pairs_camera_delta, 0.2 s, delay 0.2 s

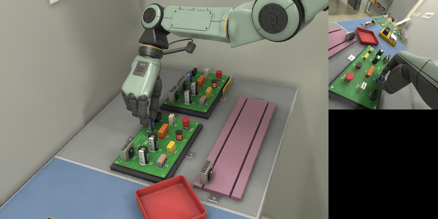R -41 25 947, 7 83 56, -48 52 -71, 6, tips 20 39 148, 22 74 150, 8 54 76, -14 52 67. Base. Camera 603, -7 -83 -56

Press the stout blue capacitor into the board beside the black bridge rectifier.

position x=+1 y=+9 z=+5 rotation rx=+0.0 ry=+0.0 rz=-0.1 grip=-6 thumb thumb_x=+2 thumb_y=+17 thumb_z=-5 index index_x=+2 index_y=-17 index_z=-5 ring ring_x=+0 ring_y=+0 ring_z=+0 | base forward=+0 left=+0 turn_left=+0.0
